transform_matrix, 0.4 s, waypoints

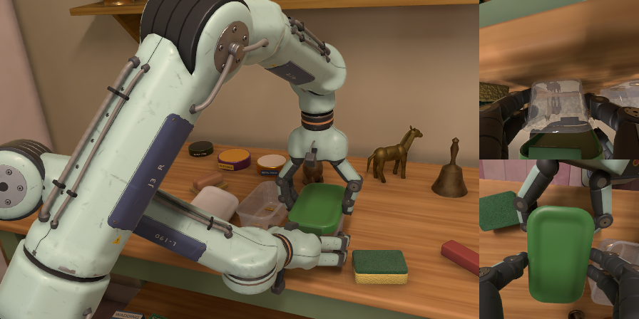R 589 -501 100, 7 0 -100, 14 99 1, 91, tips 0 -59 177, 15 55 178, -15 55 178. L 552 -499 33, 85 -28 -44, 31 95 0, 72, tips 0 49 176, 15 -45 178, -15 -46 178. Camera -234 -581 597, 87 25 -43, 24 -97 -8
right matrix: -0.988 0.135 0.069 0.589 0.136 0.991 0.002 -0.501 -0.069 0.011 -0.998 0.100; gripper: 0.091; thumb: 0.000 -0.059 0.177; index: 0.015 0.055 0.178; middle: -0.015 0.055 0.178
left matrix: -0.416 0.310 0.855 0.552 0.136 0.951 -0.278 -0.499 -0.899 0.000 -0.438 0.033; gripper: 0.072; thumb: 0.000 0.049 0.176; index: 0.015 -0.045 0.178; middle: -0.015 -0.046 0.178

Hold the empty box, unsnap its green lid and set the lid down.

right matrix: -0.989 0.134 0.068 0.589 0.135 0.991 0.002 -0.501 -0.068 0.011 -0.998 0.102; gripper: 0.077; thumb: 0.000 -0.032 0.174; index: 0.015 0.033 0.176; middle: -0.015 0.034 0.176
left matrix: -0.419 0.307 0.855 0.552 0.132 0.952 -0.277 -0.499 -0.898 -0.004 -0.439 0.032; gripper: 0.058; thumb: 0.000 0.023 0.171; index: 0.015 -0.022 0.174; middle: -0.015 -0.033 0.176
